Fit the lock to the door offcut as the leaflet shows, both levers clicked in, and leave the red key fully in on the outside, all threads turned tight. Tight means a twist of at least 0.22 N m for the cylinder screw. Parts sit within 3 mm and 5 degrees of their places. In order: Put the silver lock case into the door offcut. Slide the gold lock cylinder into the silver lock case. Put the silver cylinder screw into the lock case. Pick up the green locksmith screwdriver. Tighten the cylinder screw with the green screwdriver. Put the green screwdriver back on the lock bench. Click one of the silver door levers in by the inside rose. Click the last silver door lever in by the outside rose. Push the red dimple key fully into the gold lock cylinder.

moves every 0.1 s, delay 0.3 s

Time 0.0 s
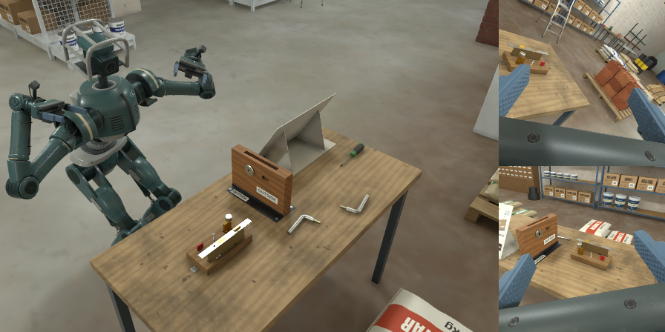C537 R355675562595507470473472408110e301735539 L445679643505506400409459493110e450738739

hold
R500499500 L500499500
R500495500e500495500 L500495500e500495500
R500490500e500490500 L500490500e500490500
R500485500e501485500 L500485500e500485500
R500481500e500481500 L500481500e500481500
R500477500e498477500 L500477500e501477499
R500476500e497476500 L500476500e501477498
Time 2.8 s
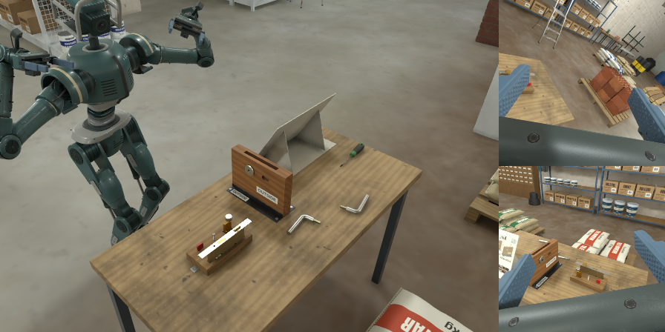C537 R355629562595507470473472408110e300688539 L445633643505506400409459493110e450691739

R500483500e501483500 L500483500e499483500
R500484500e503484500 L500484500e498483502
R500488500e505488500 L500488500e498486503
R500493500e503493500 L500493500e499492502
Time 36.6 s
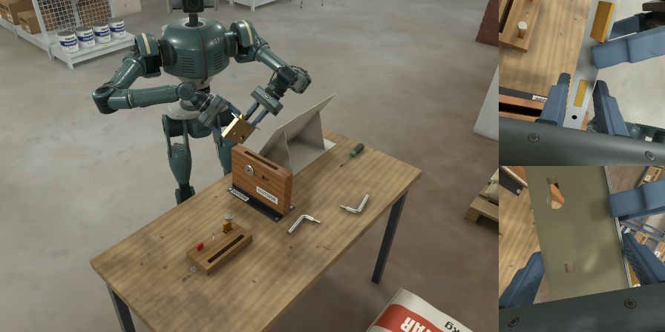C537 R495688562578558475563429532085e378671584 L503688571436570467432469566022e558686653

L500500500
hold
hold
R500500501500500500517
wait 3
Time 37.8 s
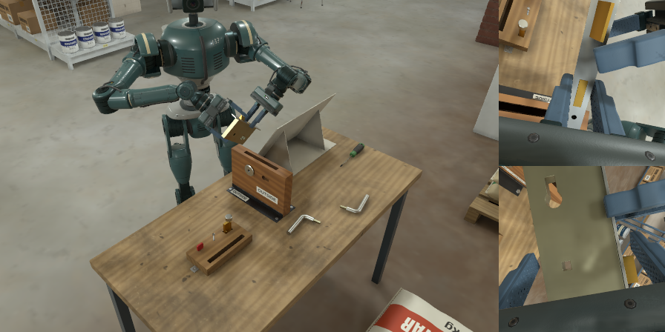C537 R495688562578557475563429532102e379671584 L503689570437570467431470566022e557686653

R479485507
R471481510502501499500
R469484512505502497500
R473494512511506492500
R481507511517509487500 L501499500499502500500
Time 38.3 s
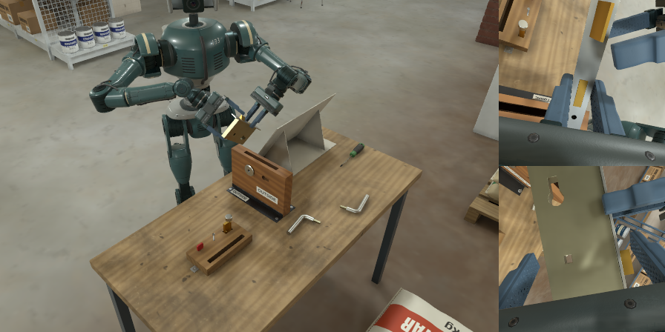C537 R489684564578557475563429532102e371668586 L503689570437570467432470566022e557686653

R487513508520510485500 L502501500498508497500
R491514505521511486500 L504503501497514492500
R493515503521511486500 L505504501496519489500
R495514503521511486500 L506503501494522487500
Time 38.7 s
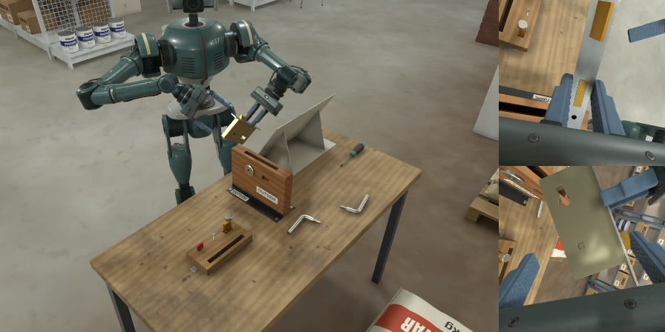C537 R479683569583550477554416511102e359673592 L504689570437571468433471568022e557685652

R496514501521511486500 L507502501494524487500
R496514500521511487500 L508500500494524487500
R496514498521510487500e493514510 L508500500494524487500
R497514496521511486500 L507500500494524487500
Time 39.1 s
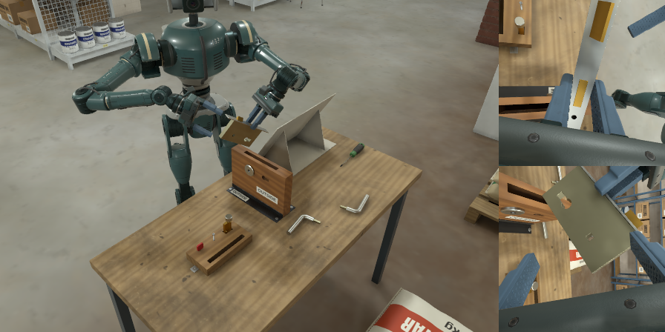C537 R476690570589539476534409475102e353680597 L506691571444581482453486587022e554678646

R497514495522511487500 L507499500495524487500
R497514494522510487500 L508499500495524487500e494478491
R496514492522511487500 L508499500494525486500e496478494
R496514491522511488500 L508499499494524487500e498478497
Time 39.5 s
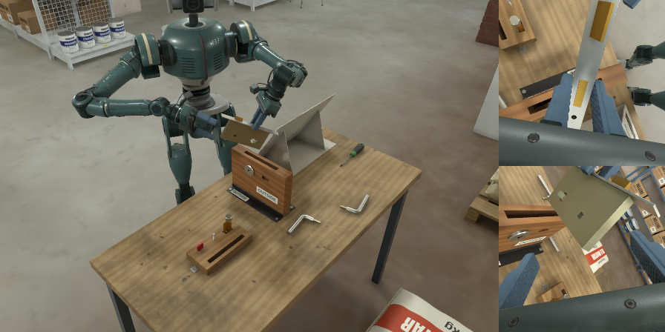C537 R475696569592529472509418444102e351688602 L509692571457590494486500599022e550671641

R496514489523510488500 L508499499495524487500e496481496
R496514487523510488500 L510500498495524486500e496486497
R495514485522510489500 L509502498495524487500
R494515484522510488500 L509505498495524487500
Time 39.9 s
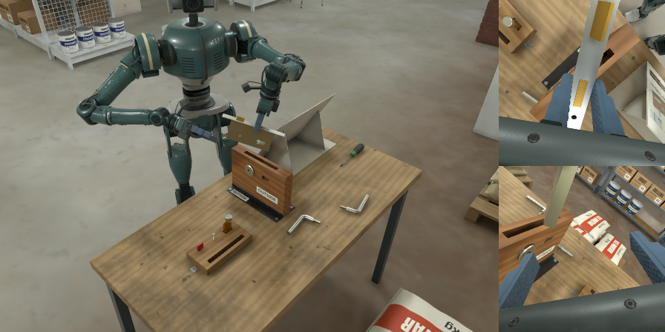C537 R473702565591522466484442420102e352699608 L513692570477597499524507597022e548662639

R493514484522510488500 L508512498495522488500
R492512486521509489500 L508519497496519489500
R494509491516507492500 L506523498498511494500
R497506496510505495500 L502520500499504498500
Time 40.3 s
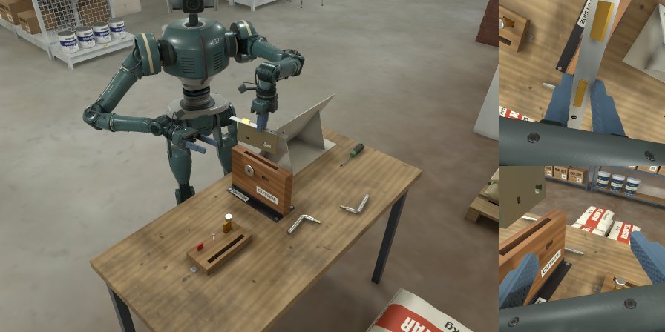C537 R471709558590518459464476410102e354708614 L517695569497600496558505581022e548660639

R498503499505503497500 L500511501
R499500500501501499500
hold
hold
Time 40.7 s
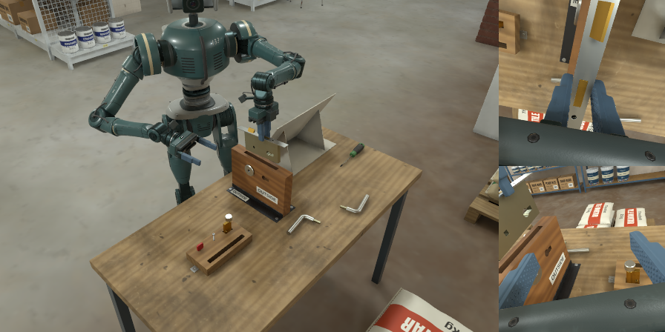C537 R468712555587517455454500411102e356713618 L519704568505600493569502572022e549664639

hold
hold
L500497501
R500499501 L500496501
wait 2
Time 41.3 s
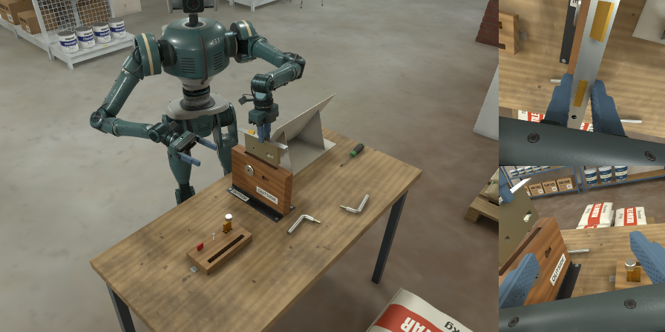C537 R468712555587517454454500411102e356713618 L519704568505600493569502572022e549664639

hold
L499499500
L498501501
L497503502
L498503502500501499500
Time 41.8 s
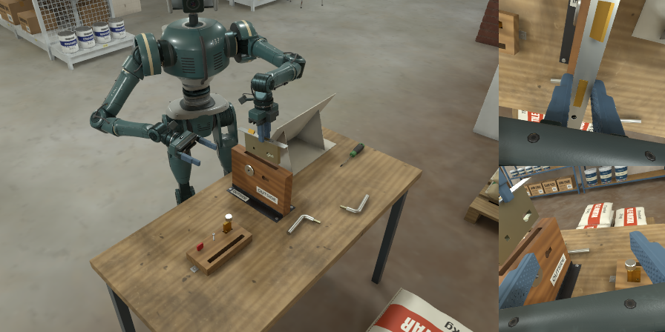C537 R468712555587517454454500411102e356713618 L519704568505600493569502572022e549664639

L498503502
L498502502
L499502501
L500501500
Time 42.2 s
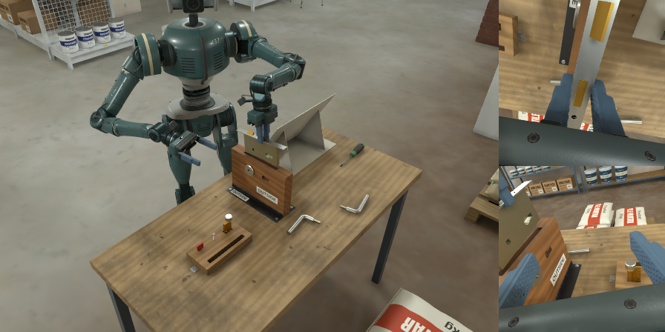C537 R468712555587517454454500411102e356713618 L518706569506600492570502572022e549665640

L500501501
L500500501
L499499500
L499499499
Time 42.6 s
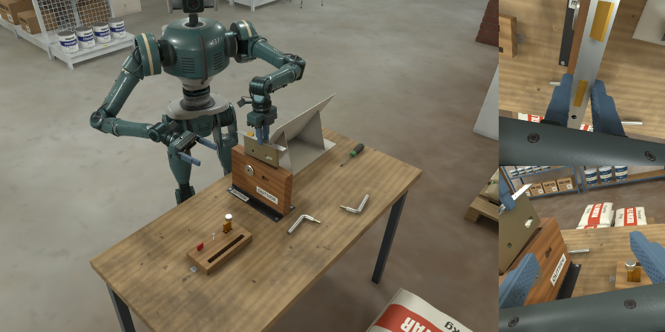C537 R468712555587517454454500411102e356713618 L518708569505600492570502572022e549665640

L499500500
L499500501
L498499502
L497499503
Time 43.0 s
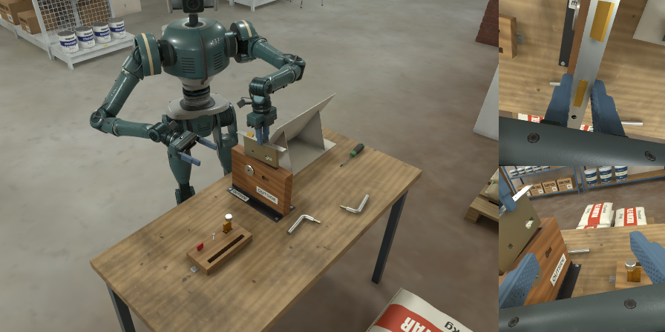C537 R468712555587517454454500411102e356713618 L517708569506600493570501572022e549666640

L497499503
L498499503501499500500
L499501501502499501500
L500503500503500503500
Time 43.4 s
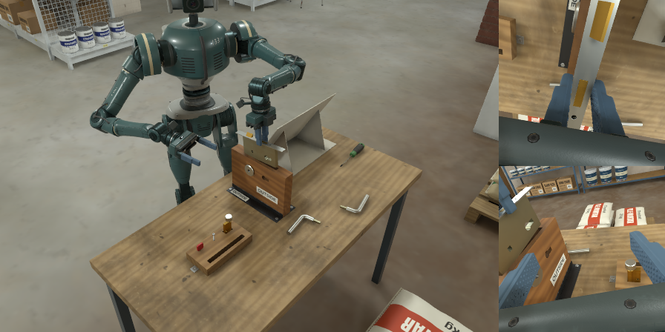C537 R468712555587517454454500411102e356713618 L517709570506600492570502572022e550666640

L500504500503501503500
L500503500503501503500
L500503500503500503500
L500504499503500503500
